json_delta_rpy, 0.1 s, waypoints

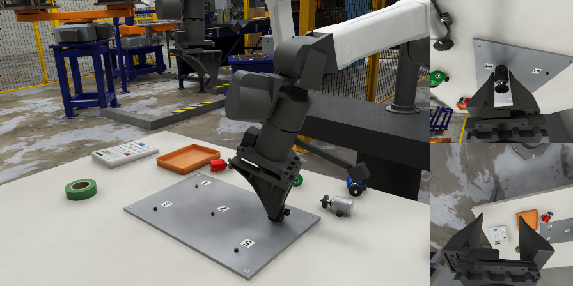R 356 -350 180, 7 -1 -100, 19 98 0, 75. L 559 93 30, 14 -31 -94, 90 43 -1, 31. Camera 973 473 354, -57 -75 -34, -78 62 -5

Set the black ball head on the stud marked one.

{"right": {"position": {"x": -0.5, "y": 0.2, "z": -0.3}, "rotation": {"roll": -0.1, "pitch": 0.1, "yaw": 0.3}}, "left": {"position": {"x": -0.7, "y": 2.5, "z": 15.9}, "rotation": {"roll": -0.1, "pitch": -0.3, "yaw": 0.3}, "grip": 0.73}}
